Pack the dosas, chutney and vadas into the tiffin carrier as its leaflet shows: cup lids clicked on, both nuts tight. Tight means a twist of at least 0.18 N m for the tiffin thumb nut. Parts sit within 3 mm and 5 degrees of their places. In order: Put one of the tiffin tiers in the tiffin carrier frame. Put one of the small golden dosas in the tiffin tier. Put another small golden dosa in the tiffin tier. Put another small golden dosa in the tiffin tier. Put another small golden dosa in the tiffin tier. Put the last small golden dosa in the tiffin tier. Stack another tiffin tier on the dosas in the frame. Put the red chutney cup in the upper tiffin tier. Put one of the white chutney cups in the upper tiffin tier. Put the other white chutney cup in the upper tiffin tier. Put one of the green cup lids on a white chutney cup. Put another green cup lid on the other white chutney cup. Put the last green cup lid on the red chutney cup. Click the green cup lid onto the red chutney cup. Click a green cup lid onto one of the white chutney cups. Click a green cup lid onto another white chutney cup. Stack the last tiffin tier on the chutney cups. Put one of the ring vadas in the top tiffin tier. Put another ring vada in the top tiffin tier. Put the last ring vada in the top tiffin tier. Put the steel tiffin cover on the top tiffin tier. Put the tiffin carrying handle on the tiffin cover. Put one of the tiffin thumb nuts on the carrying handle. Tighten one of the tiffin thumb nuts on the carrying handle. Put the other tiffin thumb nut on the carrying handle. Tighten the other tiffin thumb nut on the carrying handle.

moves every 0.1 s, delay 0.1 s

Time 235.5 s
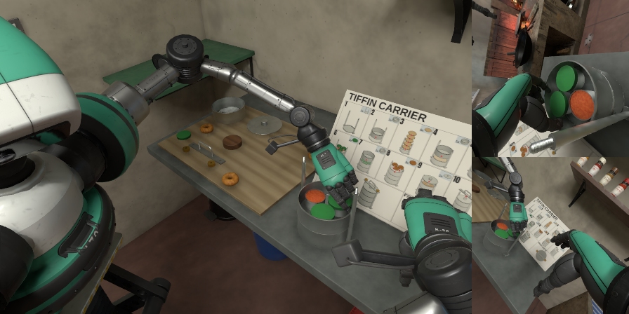C537 R556606331514592536534461586096t515488623i521606624m504606625r487607622l472604602e468600275 L550645398542590508487498599042t515492625i515414625m506456574r490459565l478461559e460571455

L500448500
L498447501500499501500t501503500i500497500e489481501
L490454511500495501500t501504500i500495500
L479466522500490500500t500504500
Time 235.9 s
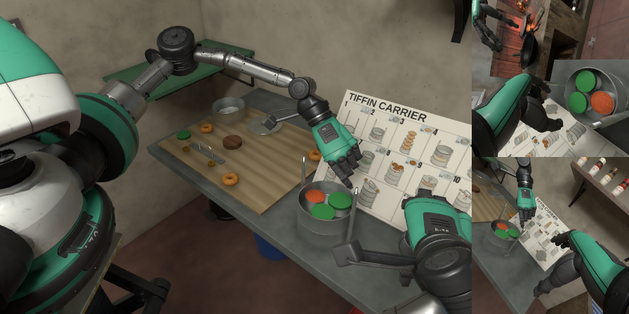C537 R556605331514592536534461586096t515488623i521606624m504606625r487607622l472604602e468600275 L550625398542590508486498599043t515493625i515414625m506456574r490460566l478461560e456565456

L469482534500485500500
L464493539500483500500
L464500538500483501500
L467502533500485501500
